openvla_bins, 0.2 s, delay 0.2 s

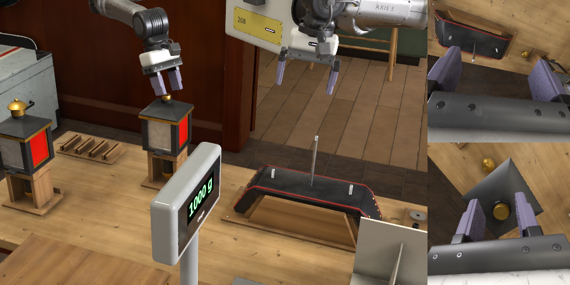R -120 -144 1463, 25 95 18, -74 31 -60, 44. L 189 -126 1151, -14 90 40, -97 -20 11, 94. Base. Camera 1681, 2 -88 -48

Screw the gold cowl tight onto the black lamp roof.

128 123 126 128 128 128 119 128 128 128 128 128 128 255 128 128 128
